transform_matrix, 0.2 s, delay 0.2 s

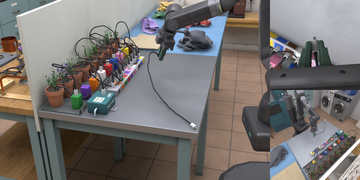R 562 -183 101, 26 -23 -94, -28 91 -30, 12. Base. Camera 535 1300 640, 9 -90 -43, -100 -9 -3
matrix: -0.926 -0.277 0.256 0.562 -0.337 0.913 -0.230 -0.183 -0.170 -0.299 -0.939 0.101; gripper: 0.012
base: 0.000 0.000 0.000

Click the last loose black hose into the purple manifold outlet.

matrix: -0.907 -0.058 0.417 0.625 -0.138 0.977 -0.164 -0.156 -0.398 -0.207 -0.894 0.103; gripper: 0.000
